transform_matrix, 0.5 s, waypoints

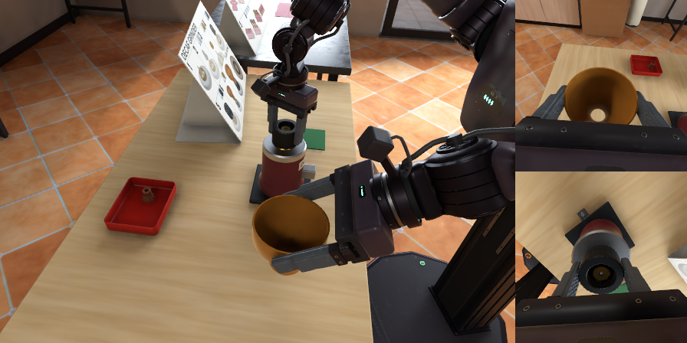R 525 -129 170, 0 0 -100, 68 -73 0, 59. L 604 229 283, 79 -25 -56, -29 -96 0, 94. Base. Camera 693 513 641, -12 -74 -67, -99 15 2
right matrix: 0.734 0.680 -0.003 0.525 0.680 -0.734 0.000 -0.129 -0.002 -0.002 -1.000 0.170; gripper: 0.059
left matrix: 0.532 -0.294 0.794 0.604 -0.162 -0.956 -0.245 0.229 0.831 0.002 -0.556 0.283; gripper: 0.094
base: 0.000 0.000 0.000

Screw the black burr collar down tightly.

right matrix: 0.907 -0.420 -0.001 0.524 -0.420 -0.907 -0.002 -0.129 0.000 0.002 -1.000 0.169; gripper: 0.049
left matrix: 0.532 -0.294 0.794 0.604 -0.162 -0.956 -0.245 0.229 0.831 0.002 -0.556 0.284; gripper: 0.088
